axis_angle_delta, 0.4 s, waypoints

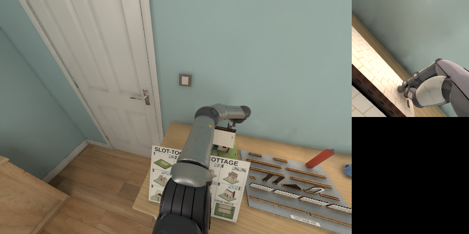R -126 -709 143, 1 20 -98, -2 -98 -20, 0, tips 13 44 99, 20 38 104, 5 40 104, -8 35 50. Base. Head -75 40. Camera 72 -86 713, 20 -74 -64, -96 -27 0

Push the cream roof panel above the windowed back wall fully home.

position: 0.0 0.2 -0.8; rotation: 0.41 -0.91 -0.11 0.1; thumb: 0.0 -0.3 0.2; index: -0.1 0.0 -0.1; middle: 0.0 -0.3 -0.1; ring: 0.0 -0.1 0.0
base: 0.0 0.0 0.0
head: 0.1 0.0
